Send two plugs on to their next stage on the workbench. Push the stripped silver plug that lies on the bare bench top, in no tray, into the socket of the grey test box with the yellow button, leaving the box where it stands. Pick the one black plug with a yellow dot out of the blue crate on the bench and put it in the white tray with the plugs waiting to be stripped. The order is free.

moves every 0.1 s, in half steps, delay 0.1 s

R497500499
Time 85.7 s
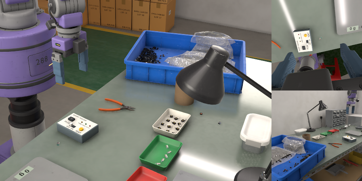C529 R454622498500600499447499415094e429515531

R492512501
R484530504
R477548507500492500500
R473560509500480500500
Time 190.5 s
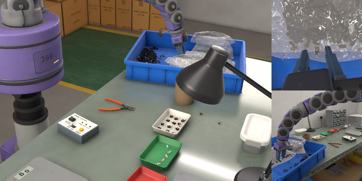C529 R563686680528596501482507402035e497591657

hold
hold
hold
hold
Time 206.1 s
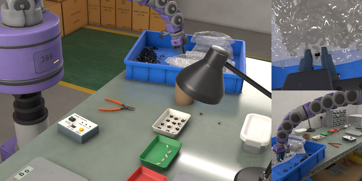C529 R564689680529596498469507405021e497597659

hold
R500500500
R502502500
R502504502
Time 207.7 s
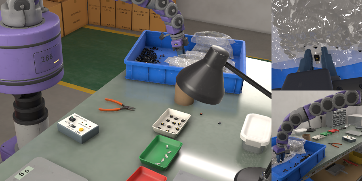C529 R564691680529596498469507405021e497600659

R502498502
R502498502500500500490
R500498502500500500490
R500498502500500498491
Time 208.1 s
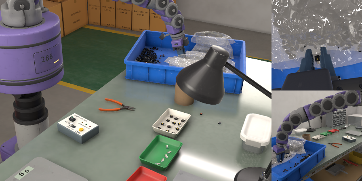C529 R564691680529596498469507405013e497600659

R500498500500500498495
R502500500500500500495
R502500502500500500495
hold
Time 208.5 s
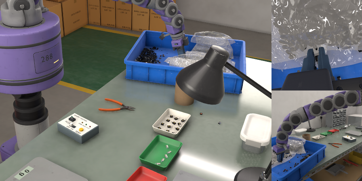C529 R565691680529596498469508405010e497600659

hold
hold
R500498500
hold
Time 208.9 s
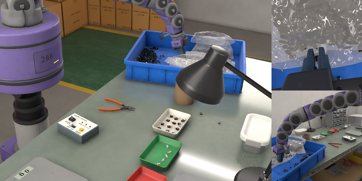C529 R564691680529596498469508405010e497600659

hold
hold
hold
hold
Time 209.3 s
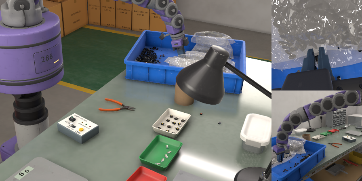C529 R564691680529596498469508405010e497599659

hold
hold
hold
hold
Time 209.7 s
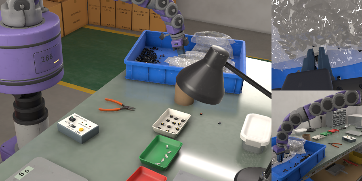C529 R564691680529596498469508405010e497599659

hold
hold
hold
hold
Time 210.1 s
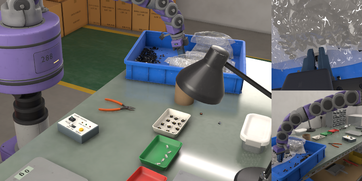C529 R564691680529596498469508405010e497599659

hold
hold
hold
hold
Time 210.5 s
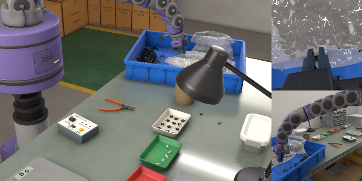C529 R564691680529596498469508405010e497599659

hold
hold
hold
hold
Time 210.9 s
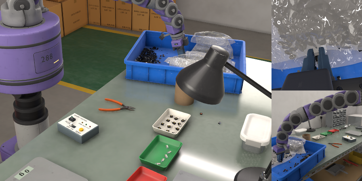C529 R564691680529596498469508405010e497599659

hold
hold
hold
hold
hold
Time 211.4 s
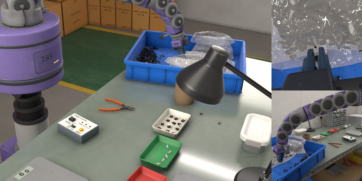C529 R564691680529596498469508405010e497599659

hold
hold
hold
hold
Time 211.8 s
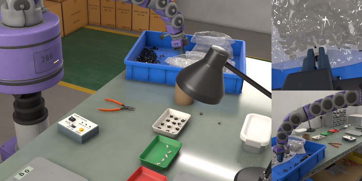C529 R564691680529596498469508405010e497599659

hold
hold
hold
hold
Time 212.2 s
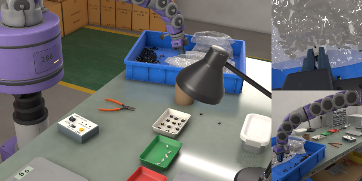C529 R564691680529596498469508405010e497599659

hold
hold
hold
hold
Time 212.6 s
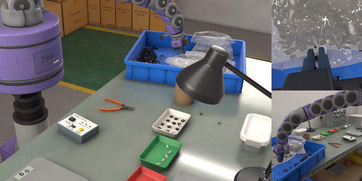C529 R564691680529596498469508405010e497599659

hold
hold
hold
hold
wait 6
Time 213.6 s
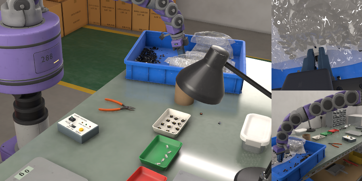C529 R564691680529596498469508405010e497599659

hold
hold
hold
hold
hold
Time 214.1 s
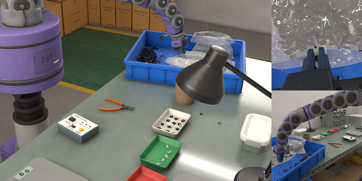C529 R564691680529596498469508405010e497599659

hold
hold
hold
hold
hold
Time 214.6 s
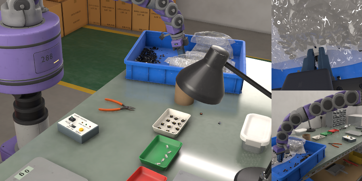C529 R564691680529596498469508405010e497599659

hold
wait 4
R494482501
R490466502
R493462504
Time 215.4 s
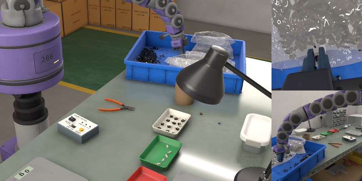C529 R564690680530596498469508405010e497596659

R497470503
R496484501
hold
hold
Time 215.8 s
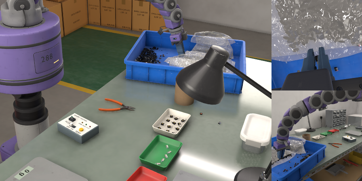C529 R562684680529596498469508405010e496589660

hold
hold
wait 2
R498496500
hold
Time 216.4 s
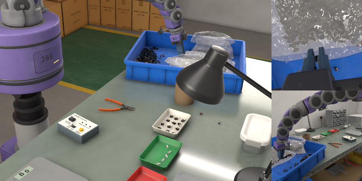C529 R562684680529596498469508405010e496590660

hold
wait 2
R494480499
R485458499
R480434500
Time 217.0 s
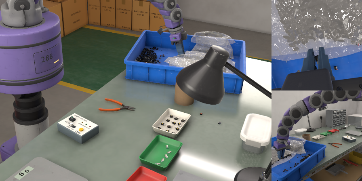C529 R562682680530595498469508405010e496587660

R475420497
R474406485
R468406466
R468420437499502504500
